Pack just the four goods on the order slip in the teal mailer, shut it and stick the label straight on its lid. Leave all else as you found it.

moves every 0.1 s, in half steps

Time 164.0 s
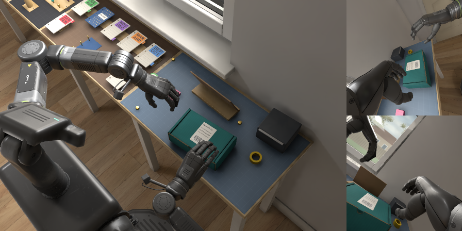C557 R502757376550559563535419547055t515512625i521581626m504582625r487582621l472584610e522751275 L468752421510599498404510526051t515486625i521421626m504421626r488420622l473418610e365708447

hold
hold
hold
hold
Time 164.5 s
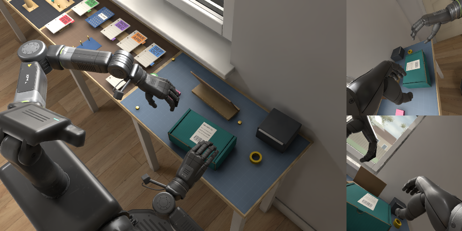C557 R502757376550559563535419547055t515512625i521581626m504582625r487582621l472584610e522751275 L468752421510599498404510526051t515486625i521421626m504421626r488420622l473418610e365708447

hold
hold
hold
hold
L500498500
done
